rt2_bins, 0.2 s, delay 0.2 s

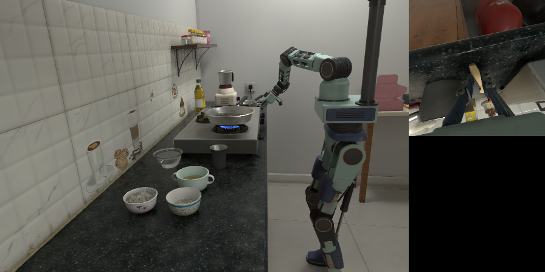R 429 -578 24, 68 7 -73, -10 99 0, 20. Base. Camera 333 1489 501, 22 -93 -29, -97 -21 -6

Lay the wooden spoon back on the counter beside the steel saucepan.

0 128 129 128 128 128 128 191 128 128 128
